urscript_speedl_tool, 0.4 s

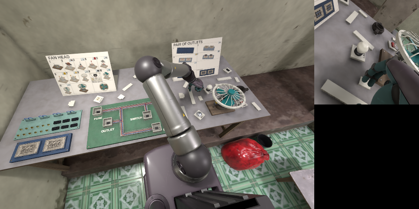R 274 702 594, 0 100 0, 99 0 10, 42, tips 15 18 124, 23 75 125, 6 75 125, -10 40 66, -21 39 59. Base. Camera 1608, 0 84 55, 100 0 0

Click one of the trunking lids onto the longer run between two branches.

speedl(in_tool([0.001, -0.006, 0.125, 0.00, 0.00, 0.01]), a=5)
rq_move(144)
set_thumb([0.000, 0.000, 0.000])
set_index([0.000, 0.000, 0.000])
set_middle([0.000, 0.000, 0.000])
set_ring([0.000, 0.000, 0.000])
set_little([0.000, 0.000, 0.000])
set_base([0.000, 0.000, 0.000])
